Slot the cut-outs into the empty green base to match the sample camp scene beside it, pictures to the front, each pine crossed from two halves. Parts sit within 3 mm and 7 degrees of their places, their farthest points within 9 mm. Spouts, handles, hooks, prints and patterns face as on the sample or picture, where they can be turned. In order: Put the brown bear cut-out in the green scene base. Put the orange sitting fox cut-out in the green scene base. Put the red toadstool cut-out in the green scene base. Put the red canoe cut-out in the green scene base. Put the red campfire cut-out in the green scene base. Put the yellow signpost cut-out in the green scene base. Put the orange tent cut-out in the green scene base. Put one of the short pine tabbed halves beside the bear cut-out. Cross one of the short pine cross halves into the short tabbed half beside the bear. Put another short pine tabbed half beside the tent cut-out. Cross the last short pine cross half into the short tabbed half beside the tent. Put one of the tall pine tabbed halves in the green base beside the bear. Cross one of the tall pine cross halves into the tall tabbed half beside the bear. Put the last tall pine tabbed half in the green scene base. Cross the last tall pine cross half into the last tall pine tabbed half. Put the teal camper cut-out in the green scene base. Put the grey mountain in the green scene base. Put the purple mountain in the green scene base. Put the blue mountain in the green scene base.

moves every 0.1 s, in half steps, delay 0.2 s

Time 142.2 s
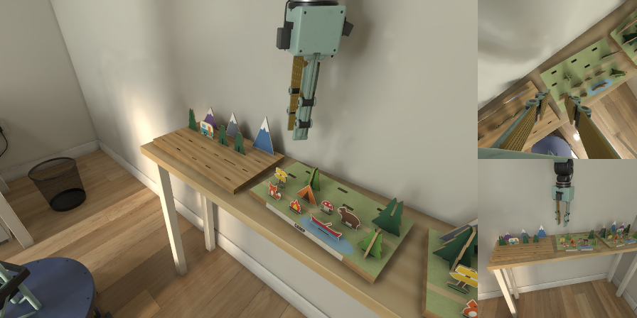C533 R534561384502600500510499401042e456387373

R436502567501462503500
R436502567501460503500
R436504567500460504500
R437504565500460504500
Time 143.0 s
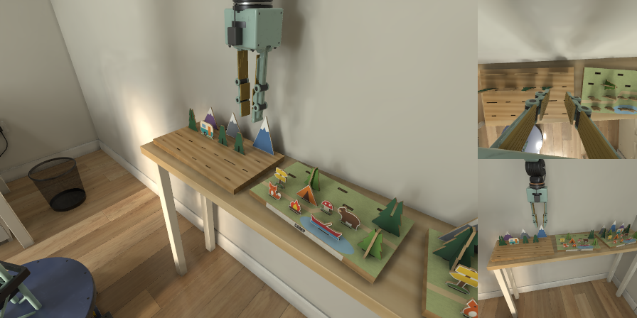C533 R507563412501600499563499422042e447379393

R490552510502494501500
R499532502
R501520498
R500506500
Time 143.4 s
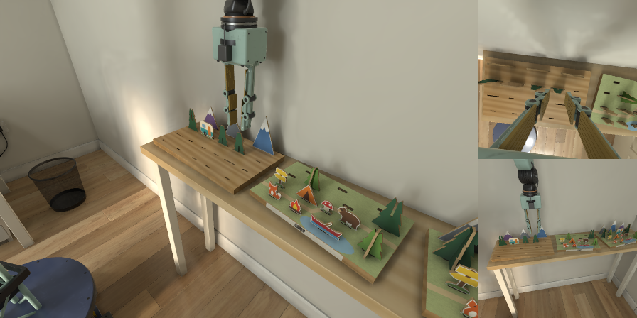C533 R501574418500600499572499431042e448385400

hold
hold
hold
R500512500
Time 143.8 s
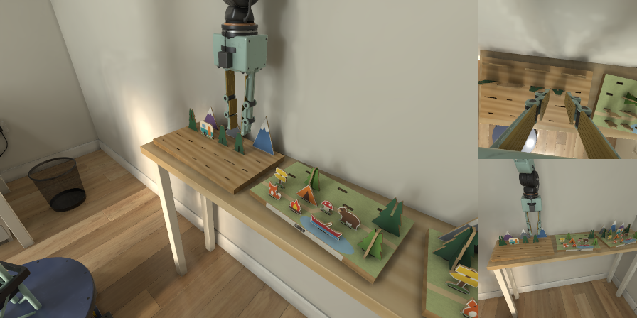C533 R501576418500600500572500431042e450387399

R500526500
R501540498
R501542498
R501534498
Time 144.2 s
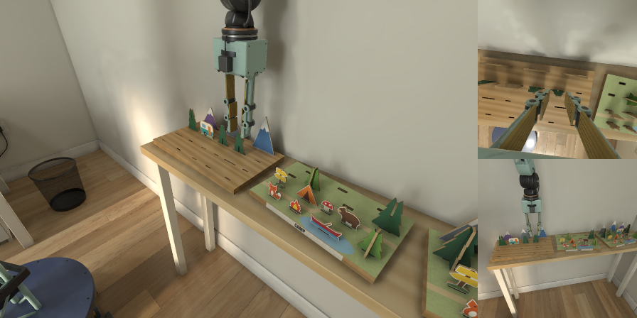C533 R501580418500600500572500431042e451389400

R501524498
R501512498
R500504500
hold
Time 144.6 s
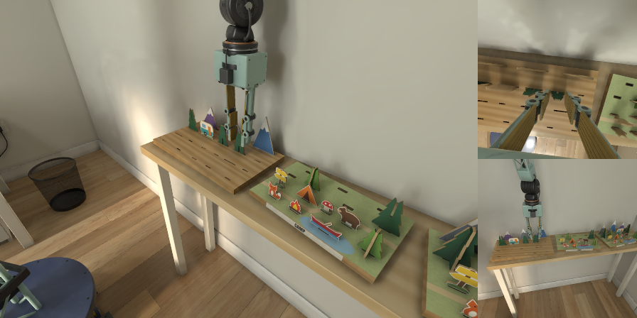C533 R501586417500600500572500431042e453395400

hold
R500500500500498500460
R500500500500498500460
R500500500500500500460
